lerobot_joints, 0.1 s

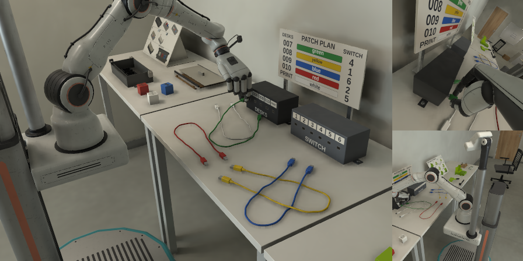R joints -18 45 76 -65 83 104, 734 63 63, 12 -2 -99, 1 -100 2, 1, tips 23 50 177, 26 79 178, 9 64 89, -14 62 79, -31 60 72. Torso joints 488. Base. Camera -31 -1128 663, 36 81 -47, 89 -44 -7
{"j1.pos": -17.9, "j2.pos": 45.3, "j3.pos": 76.2, "j4.pos": -65.0, "j5.pos": 83.5, "j6.pos": 104.0, "grip.pos": 0, "thumb_x.pos": 23.3, "thumb_y.pos": 49.9, "thumb_z.pos": 176.6, "index_x.pos": 26.1, "index_y.pos": 79.2, "index_z.pos": 178.0, "middle_x.pos": 9.5, "middle_y.pos": 64.2, "middle_z.pos": 89.2, "ring_x.pos": -14.5, "ring_y.pos": 61.7, "ring_z.pos": 79.1, "little_x.pos": -31.3, "little_y.pos": 59.5, "little_z.pos": 71.7, "t1.pos": 488.4, "forward.pos": 0.0, "left.pos": 0.0, "turn_left.pos": 0.0}

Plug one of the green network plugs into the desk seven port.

{"j1.pos": -18.1, "j2.pos": 44.2, "j3.pos": 78.1, "j4.pos": -64.9, "j5.pos": 82.9, "j6.pos": 104.9, "grip.pos": 0, "thumb_x.pos": 30.7, "thumb_y.pos": 75.4, "thumb_z.pos": 167.1, "index_x.pos": 27.5, "index_y.pos": 53.6, "index_z.pos": 166.6, "middle_x.pos": 9.4, "middle_y.pos": 64.1, "middle_z.pos": 89.3, "ring_x.pos": -14.7, "ring_y.pos": 61.3, "ring_z.pos": 78.4, "little_x.pos": -30.4, "little_y.pos": 59.1, "little_z.pos": 72.2, "t1.pos": 488.5, "forward.pos": 0.0, "left.pos": 0.0, "turn_left.pos": 0.0}
